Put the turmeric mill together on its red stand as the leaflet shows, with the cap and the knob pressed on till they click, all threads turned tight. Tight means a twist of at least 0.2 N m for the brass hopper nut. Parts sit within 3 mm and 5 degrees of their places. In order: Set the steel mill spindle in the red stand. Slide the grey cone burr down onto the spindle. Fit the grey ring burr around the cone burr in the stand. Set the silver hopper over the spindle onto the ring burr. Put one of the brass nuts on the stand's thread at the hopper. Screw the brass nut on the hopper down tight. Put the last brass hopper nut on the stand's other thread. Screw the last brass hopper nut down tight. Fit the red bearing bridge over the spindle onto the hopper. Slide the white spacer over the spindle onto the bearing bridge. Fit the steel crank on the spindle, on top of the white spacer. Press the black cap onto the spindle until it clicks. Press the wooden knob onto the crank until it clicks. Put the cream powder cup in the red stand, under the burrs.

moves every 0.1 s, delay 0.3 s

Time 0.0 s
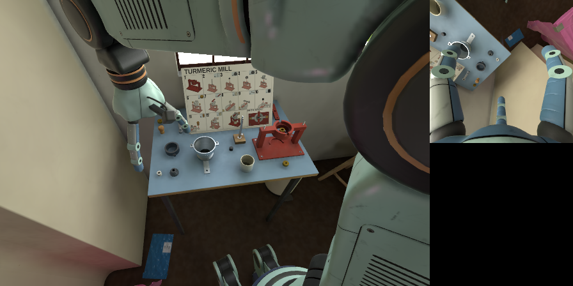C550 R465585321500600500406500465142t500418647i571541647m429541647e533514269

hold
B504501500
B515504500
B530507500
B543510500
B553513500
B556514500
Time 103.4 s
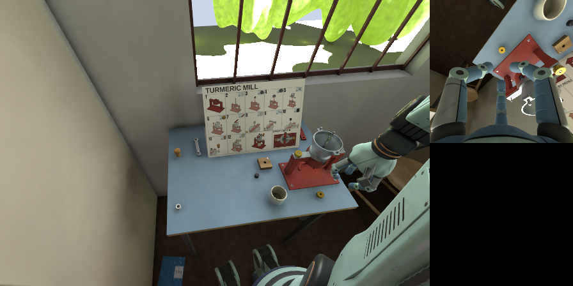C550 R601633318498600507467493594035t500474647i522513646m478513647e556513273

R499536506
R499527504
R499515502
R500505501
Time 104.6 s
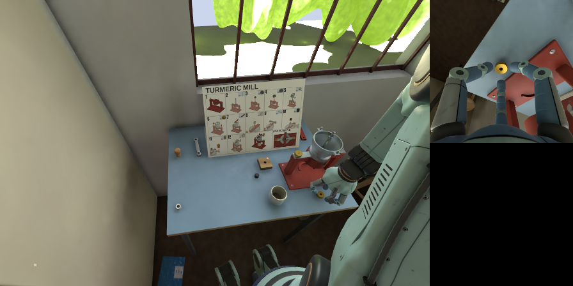C550 R600665323498600507467493594035t500474647i522513646m478513647e571525294

R500500500
hold
Rt500506500i496498501m504498500
hold
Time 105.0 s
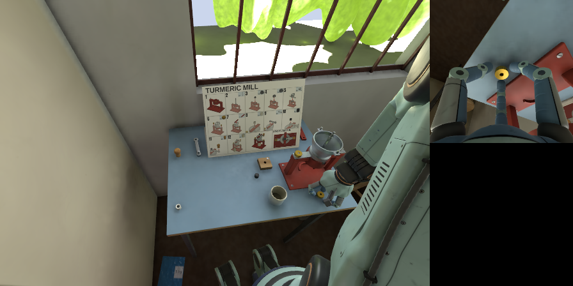C550 R600667323499600508467493594035t500474647i522513646m478513647e571526296

Rt500506500i496498500m504498500
Rt500506500i495497500m505498500
Rt500506500i495497500m504498500
Rt500506500i495497500m504497500
Rt500504498i495497497m504497498
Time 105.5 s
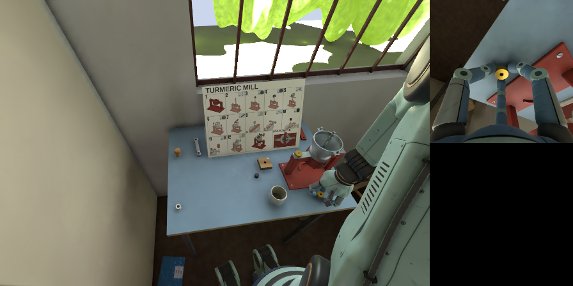C550 R600667323499600508467493594025t500481647i518511647m481511647e571526296

Rt500509494i487492492m512492493
Rt500515491i481488487m520489488
Rt500517491i480488487m521489487
Rt500516492m520489488
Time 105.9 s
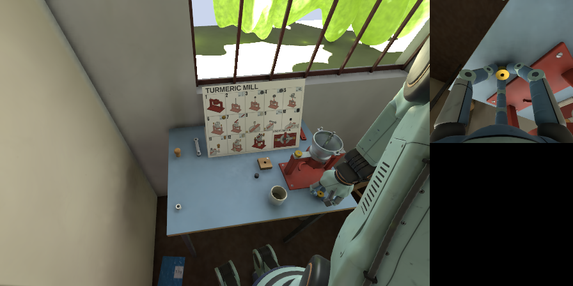C550 R600667323499600508467493594020t500484647i516510647m483510647e571526296

hold
hold
R500490500
R500479500
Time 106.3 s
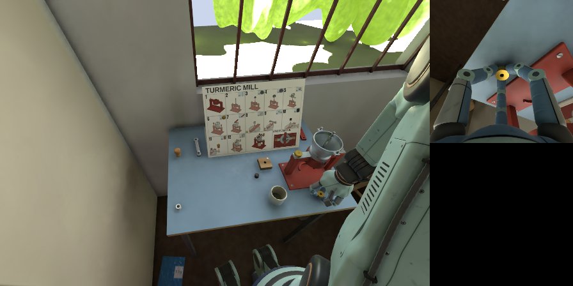C550 R600667323499600508467493594018t500484646i515509646m484509646e571526296

R500469500
R500461500
R500451500
R500445500
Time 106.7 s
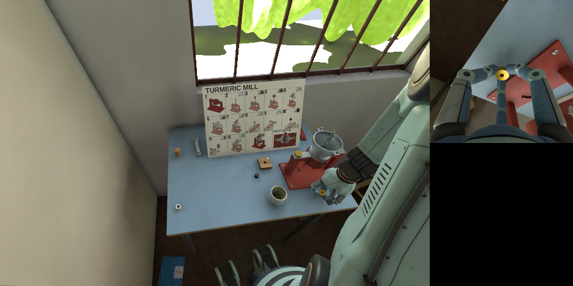C550 R600661323499600508467492594018t500484646i515509646m484509646e567522290

R500442501
R501443501
R504444506
R507448512499498501500
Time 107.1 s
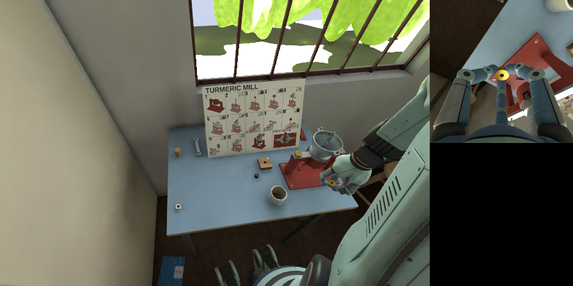C550 R600639323499600508467492594018t500484646i515509646m484509646e556514274

R508464515499487501500
R509480516500476500500
R511492517500472500500
R512495519500471500500
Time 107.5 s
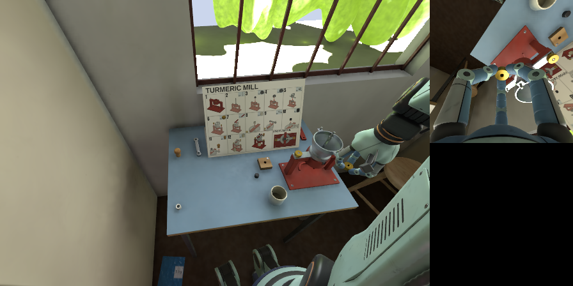C550 R602616326499600507463493593018t500484646i515509646m484509646e551511267

R512499521500470500500
R512501522501470500500
R513503522501470500500
R514504522500471500500
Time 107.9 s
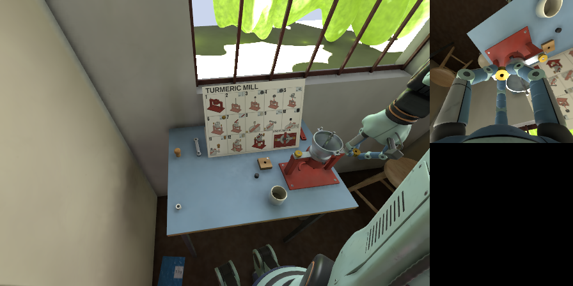C550 R607612333496600506428493569018t500484646i515509646m484509646e556513274

R513505521500471500500
R511505520500470500500
R509506516501471500500
R508509514501472500500
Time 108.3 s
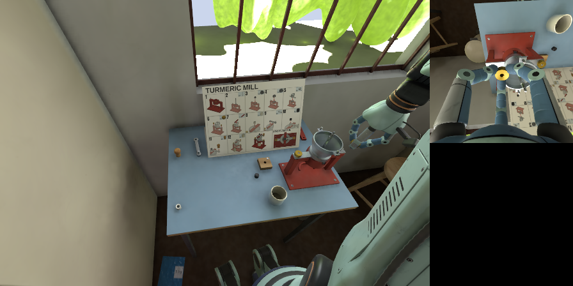C550 R612613343493600503405492531018t500484646i515509646m484509646e564518283

R508519513500482500500
R508528514500493500500
R506529510
R502524504
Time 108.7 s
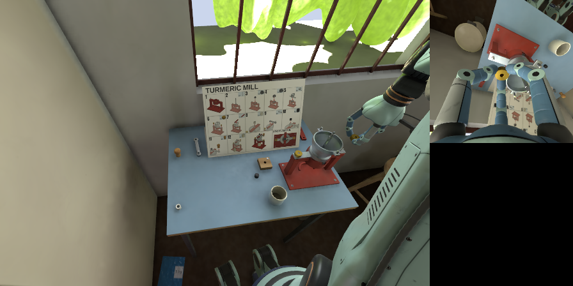C550 R616617350492600501401492489018t500484646i515509646m484509646e570523290

R500514500
hold
hold
hold
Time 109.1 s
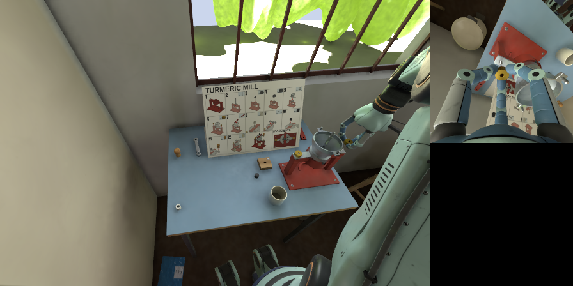C550 R618628353492600500401492486018t500484646i515509646m484509646e573526295

R500500500500500499500
R499502501500500497500
R499503501500500497500
R499504500
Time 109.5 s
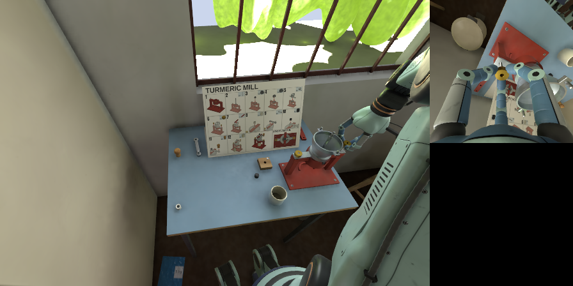C550 R618629353493600500401493487018t500484646i515509646m484509646e573526295

R500505500
R500505500
R500505500
R500505500
